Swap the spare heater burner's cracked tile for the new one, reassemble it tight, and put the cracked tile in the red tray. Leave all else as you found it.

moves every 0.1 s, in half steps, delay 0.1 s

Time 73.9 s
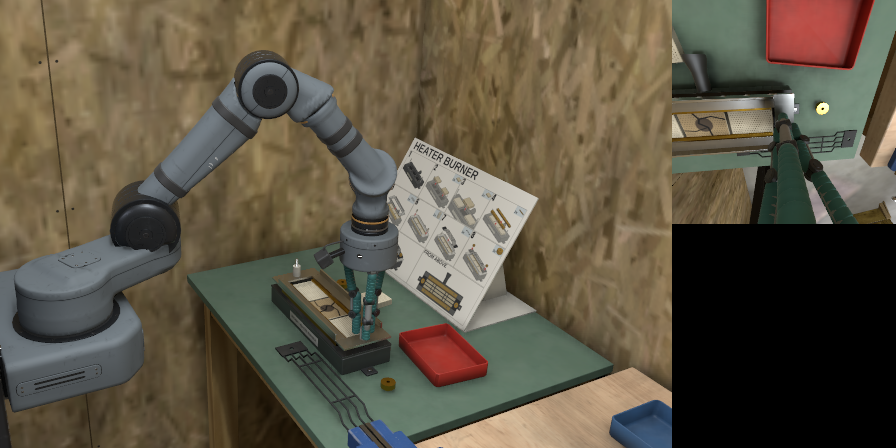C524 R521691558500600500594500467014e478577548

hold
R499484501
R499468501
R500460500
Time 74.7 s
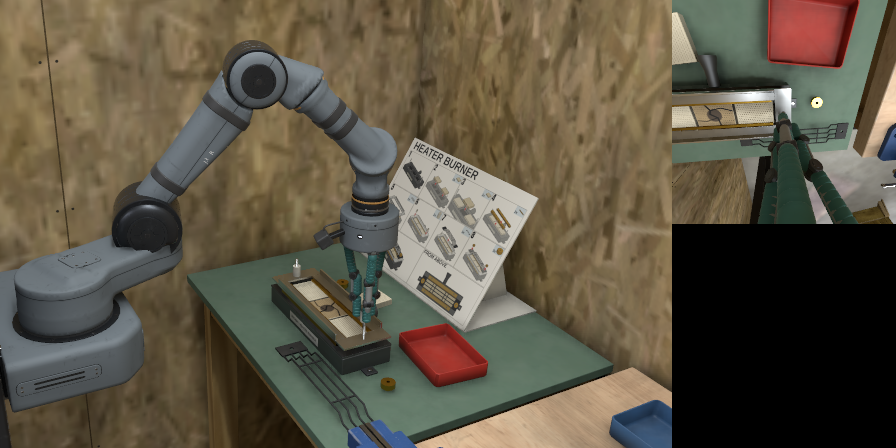C524 R521681558500600500594500466014e474573547

R528490557
R536518577
R541544585
R537568575
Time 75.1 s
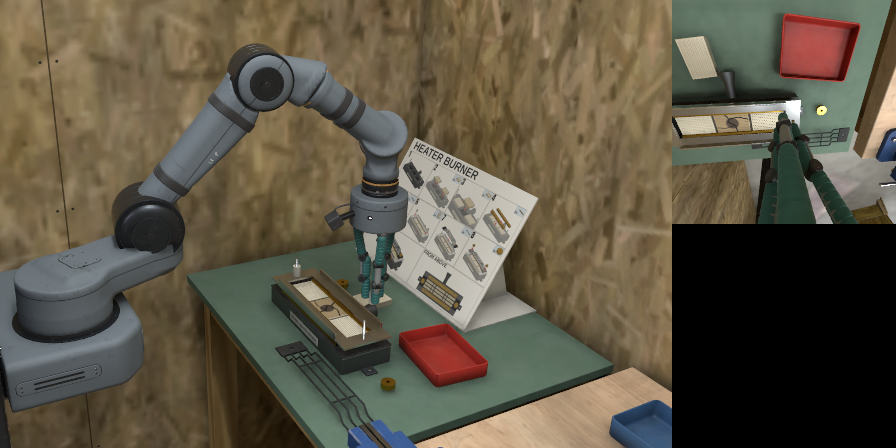C524 R526678569499600499594501467014e477577553

R530584560
R519588540
R512584521
R506568509
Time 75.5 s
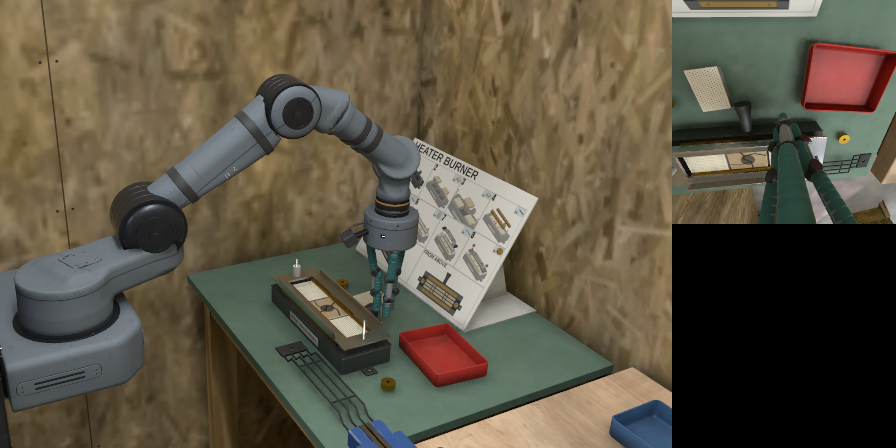C524 R532695582499600499594501467014e487591562

R501546501503500497514
R499524499
hold
hold
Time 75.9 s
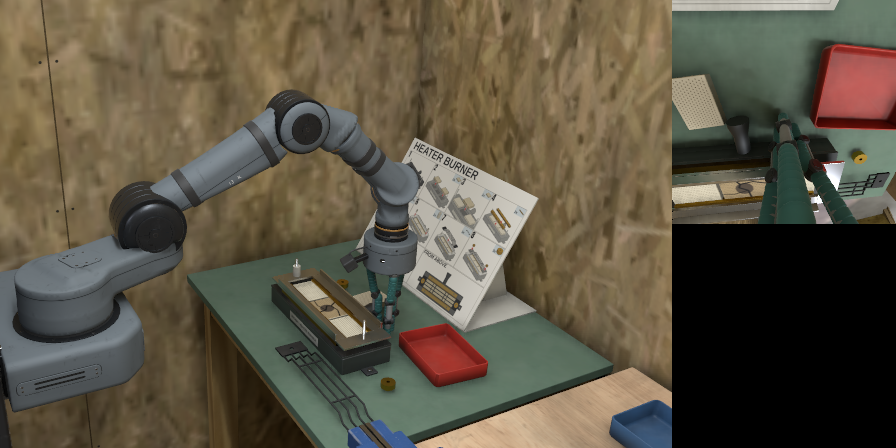C524 R533705584500600500594500467014e489596564

hold
hold
hold
hold
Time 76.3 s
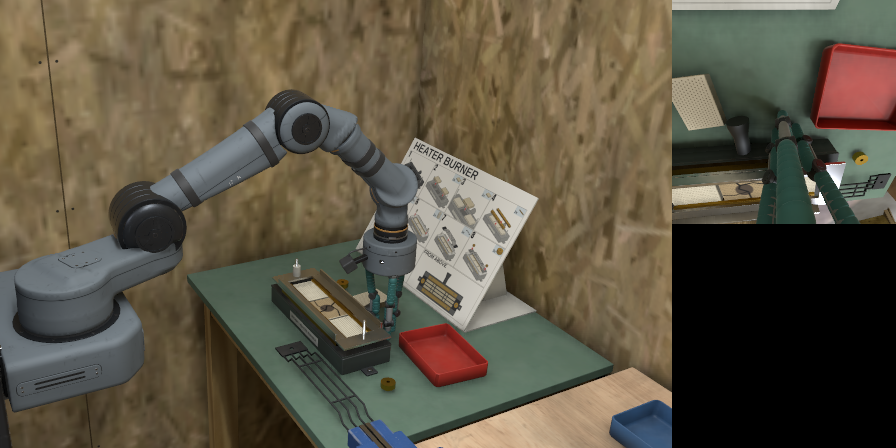C524 R533706584500600500594500467027e489596564

hold
hold
R500476500
R499448501
